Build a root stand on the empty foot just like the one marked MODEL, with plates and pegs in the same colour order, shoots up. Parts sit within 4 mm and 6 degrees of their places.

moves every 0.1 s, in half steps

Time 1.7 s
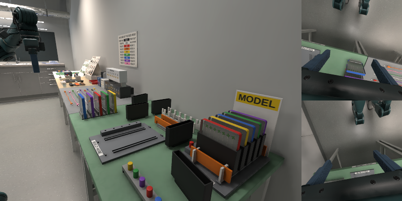C517 R394527336500600500445500583110e375481265 L375520424501600500444500583110e314499455

hold
B503499500
B510497499
B520495499
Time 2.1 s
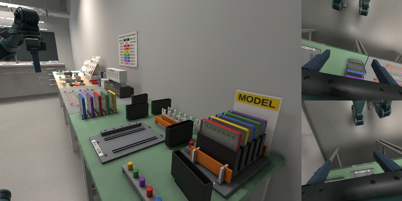C517 R397527337500600500445500583110e377481265 L377520425501600500444500583110e316499456

B531492498
B540489498
B548487497
B554485497
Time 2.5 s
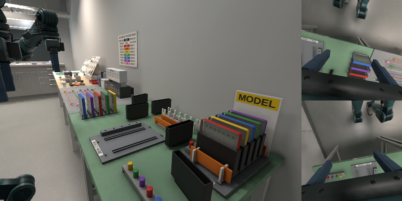C517 R415527342500600500445500584110e392481270 L396520431501600500445500584110e333499461

B559484497
B562483497
B564482496
B564482496
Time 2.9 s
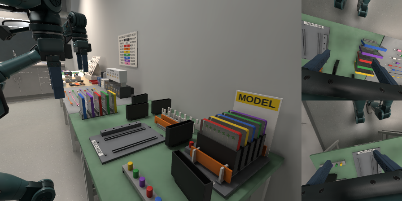C517 R442527350500600500446500584110e418481278 L425520439501600500446500584110e361499470

B562483496
B558484497
B553486497
B547487497
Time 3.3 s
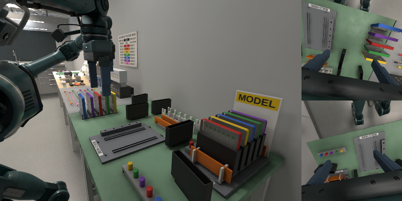C517 R467527357500600500447500585110e443481285 L450520446500600500447500585110e388499478

B540489498
B531491498
B521494499
B511497499
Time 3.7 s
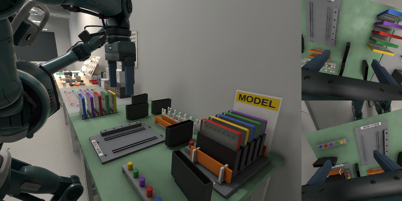C517 R479527360500600500448500585110e457481289 L463520449500600500447500585110e402499482

hold
hold
hold
hold
hold
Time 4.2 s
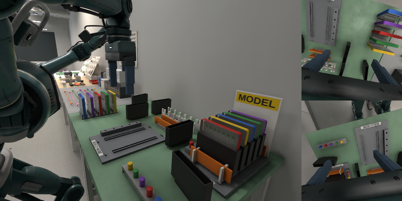C517 R479527360500600500448500585110e457481289 L463520449501600500447500585110e403499482

R500496500 L500496500
R500484500e500484500 L500484500e500484500
R500468500e500466500 L500468500e500466500
R500454500e500456500 L500454500e501456498
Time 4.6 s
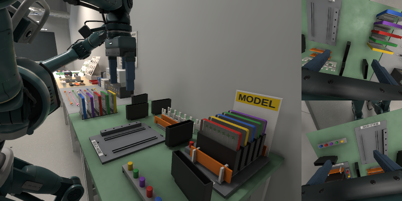C517 R479523360500600500448500585110e457478289 L463516449501600500447500585110e403495482

R500446500e499454502 L500446500e500452496
R500450500e499456502 L500450500e499454497
R500458500e500458500 L500458500e500458500
R500460500e500458500 L500462500e500460500
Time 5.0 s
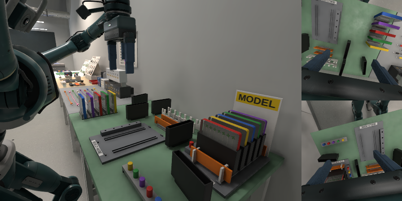C517 R479513360500600500448500585110e457468290 L463505449501600500447500585110e403485481

R500462500e500460500 L500462500e500460500
R500470500e501464498 L500470500e500466504
R500486500e504476498 L500486500e499480506
R500498500
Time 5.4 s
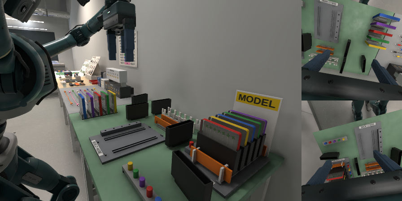C517 R479506360500600500448500585110e457460289 L463499449501600500447500585110e403478482

hold
hold
hold
R503506495500508500500 L486504503500492500500e483492509
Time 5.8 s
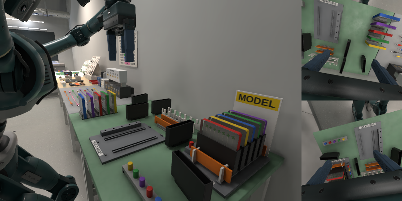C517 R479507360500600500448500585110e457460289 L463499449501600500447500585110e403478482

R507516488500516500500 L472510509500482500500e464486521
R511528478500524500500 L458520517500474500500e447482531
R514538473500530500500 L448532520500468500460e433480535
R516546473500534500500 L443538522500464500460e427482533
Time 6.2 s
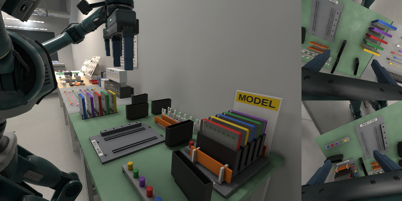C517 R481512356500600500463500593110e457464285 L454504452501600500432500574105e392474488

R516548473500536500460 L441538521499462502460e430492531
R516548473500534500460 L441538521499462502460e438504530
R516548473500534500460 L441540521500462500460
R516550473500534500460 L443538522500464500460
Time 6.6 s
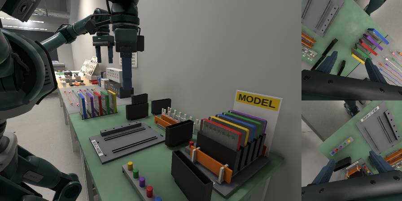C517 R485523350500600500489500599087e458471280 L441513457501600500414500551069e378474495

R516548473498534499460 L443538522499464502461
R517550471498536499460 L441540521499464502500
R517548471500536500467 L441540521500464500500
R516548473500534500500 L443538522500462500500
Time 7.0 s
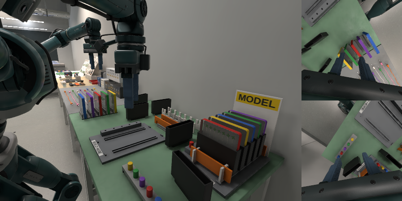C517 R488534344500600500516500599051e458479275 L428522462501600500403501526033e365480501

R516548473498534499500e498534480 L443538522499462502500
R516550473498534499500e496536479 L443540522501464503500
R516550470500534500500e494534483 L441540521502464501500
R516548470500534500500e491530483 L444538520500464500500
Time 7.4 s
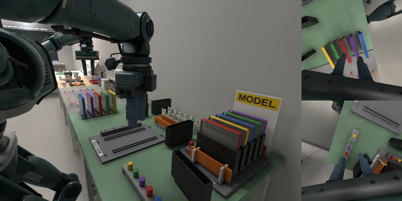C517 R492545338499600500540500592036e458487271 L416530467500600500400500497030e351487504

R516548473498536499500e493518489 L448538518499468502500
R516550473498536499500e491502492 L459536515499474502500
R517548471500534500500 L472530511500482500500
R517548471501534498500 L485518505
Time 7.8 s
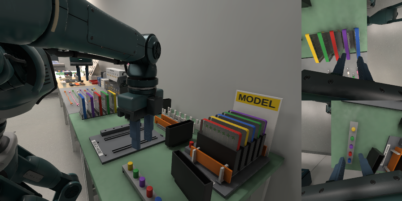C517 R495556332499600500563500577036e456489269 L407538470500600500403500477030e340494504

R516550473499534497500 L496506500502498501500
R516548473498532499500
R515546474500530500500
R511542481500524500500
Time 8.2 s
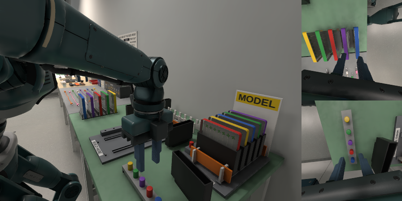C517 R498567326500600500580500560036e455489269 L406539470500600500403500476030e339494504

R507534488500516500500
R504520493500508500500
hold
hold
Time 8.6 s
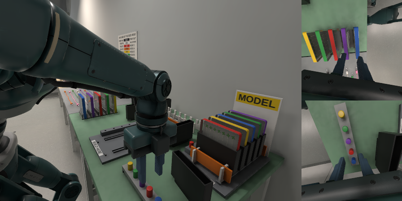C517 R499572324500600500585500553036e456490269 L406539470500600500403500476030e339494504

hold
hold
R500516500
R498534499
R498546499
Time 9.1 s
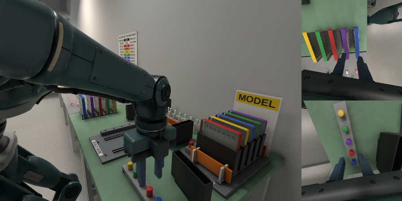C517 R499575324500600500585500553036e457492269 L406539470500600500403500476030e339494504

R498546499
R500542500
R500534500500500500492
R500522500
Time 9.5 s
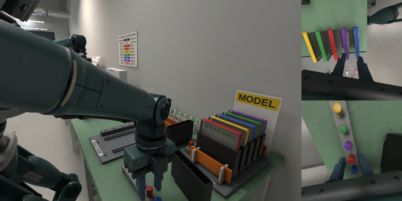C517 R499584324500600500585500553033e459497269 L406539470500600500403500476030e339494504

R500510500
hold
hold
R500500500500500500472
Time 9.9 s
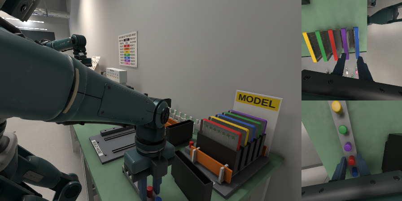C517 R499585324500600500584500554028e459498269 L406539470500600500403500476030e339494504

hold
hold
hold
R500498500
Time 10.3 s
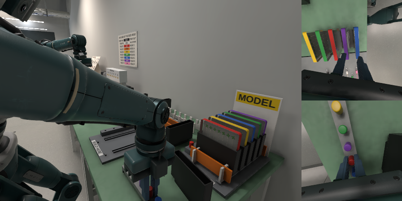C517 R499585324500600500584500553015e459498269 L406539470500600500403500476030e339494504

R500484500
R500470500
R499462502
R498460503
